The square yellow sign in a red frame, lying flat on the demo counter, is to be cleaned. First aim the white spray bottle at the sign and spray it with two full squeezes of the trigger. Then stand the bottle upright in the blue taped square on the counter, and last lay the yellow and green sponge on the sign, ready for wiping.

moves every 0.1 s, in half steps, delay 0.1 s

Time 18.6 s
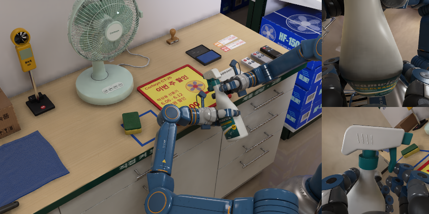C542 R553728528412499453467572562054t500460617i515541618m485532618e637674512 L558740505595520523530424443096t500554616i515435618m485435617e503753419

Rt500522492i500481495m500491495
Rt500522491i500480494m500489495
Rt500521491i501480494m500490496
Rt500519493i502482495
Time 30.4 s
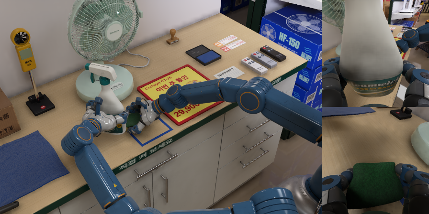C542 R471766527418557500494491599066t500457616i515544617m485547618e576703490 L457722491529531590595499470095t500554616i515436618m485436617e491735391

Rt500504500i500498500m500494500
R503484499t500502500
R505466498i500499500m500495500
R508448498t500502500m500496500
R510438499t500502500i501500500
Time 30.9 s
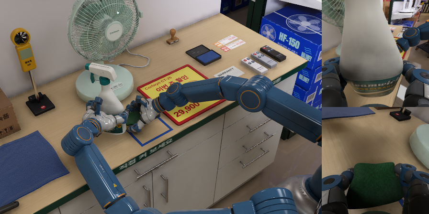C542 R471763527418557500494491599066t500457616i515544617m484547618e576700490 L457722491529531590595499470095t500554616i515436618m485436617e491735391

R509440500
R507452499
R505470498t500502500m501497500
Ri499500500
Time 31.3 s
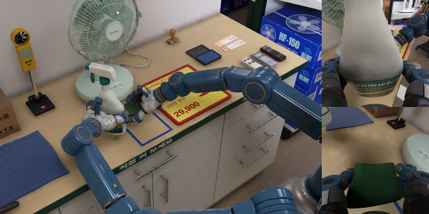C542 R473752527418557501495491599068t500455616i516544617m484547618e578691488 L457722491529531590595499470095t500554616i515436618m485436617e491735391

R501496498
Rt500504499i499499500m501495500
Rt500506499i500497500m500493500
R513496510500502500500t500508499i500496500m500492500
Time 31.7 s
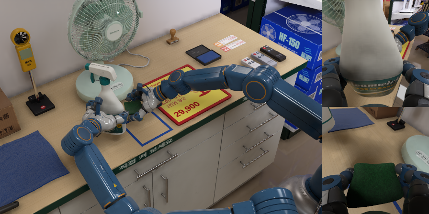C542 R473750527418557500494491599069t500455616i515545617m484548618e579690488 L457722491529531590595499470095t500554616i515436618m485436617e491735391

R529494525500504500500t500507499
R551494544500506500500t500505500i500498500m501494500e527478522
R567492560500506500500t500503500i500500499m501495500e539474529
R577492571500508500500t500502500i500501500m501496500e547474535
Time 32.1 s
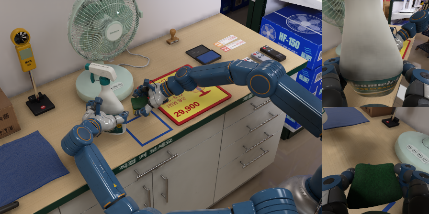C542 R481749535418558503498491600065t500457616i515543618m484547618e582687491 L457722491529531590595499470095t500554616i515436618m485436617e491735391

R584490579500510500500e549478539 Li501513503
R586490580500510500500m501497499e550482534
R587492578500510500500t500502500e547486531
R587492578500508500500
